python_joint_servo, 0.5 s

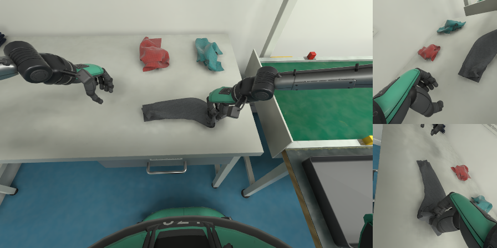R joints 99 53 -122 111 66 -29 23, 457 -128 820, -4 -4 -100, 68 73 -6, 0, tips 14 38 125, 20 54 126, 4 53 125, -13 48 122, -28 49 109. L joints 95 70 -105 113 63 -43 34, 507 242 894, 0 0 -100, -94 34 0, 36, tips 15 -21 124, 21 -72 125, 4 -73 125, -12 -73 122, -28 -75 109. Torso joints 266. Base. Head -3 52. Camera 117 -4 1306, 54 -3 -84, -5 -100 1
right.servo_j([1.730, 0.925, -2.137, 1.935, 1.157, -0.510, 0.407])
right.gripper.move(0.000)
right.move_thumb(0.014, 0.038, 0.125)
right.move_index(0.020, 0.054, 0.126)
right.move_middle(0.004, 0.053, 0.125)
right.move_ring(-0.013, 0.048, 0.122)
right.move_little(-0.028, 0.049, 0.109)
left.servo_j([1.650, 1.229, -1.830, 1.967, 1.095, -0.746, 0.599])
left.gripper.move(0.036)
left.move_thumb(0.015, -0.021, 0.124)
left.move_index(0.021, -0.072, 0.125)
left.move_middle(0.004, -0.073, 0.125)
left.move_ring(-0.012, -0.073, 0.122)
left.move_little(-0.028, -0.075, 0.109)
torso.move(0.266)
base.move(0.000, 0.000, 0.000)
head.move(-0.051, 0.901)

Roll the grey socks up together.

right.servo_j([1.783, 0.644, -2.095, 1.703, 1.543, -0.846, 0.194])
right.move_thumb(0.019, 0.073, 0.107)
right.move_index(0.020, 0.034, 0.117)
right.move_middle(0.005, 0.043, 0.121)
right.move_ring(-0.013, 0.047, 0.122)
right.move_little(-0.027, 0.050, 0.109)
left.servo_j([1.649, 1.228, -1.830, 1.965, 1.095, -0.744, 0.599])
left.gripper.move(0.037)
left.move_thumb(0.015, -0.021, 0.125)
left.move_index(0.021, -0.073, 0.125)
left.move_middle(0.004, -0.072, 0.125)
head.move(-0.053, 0.901)
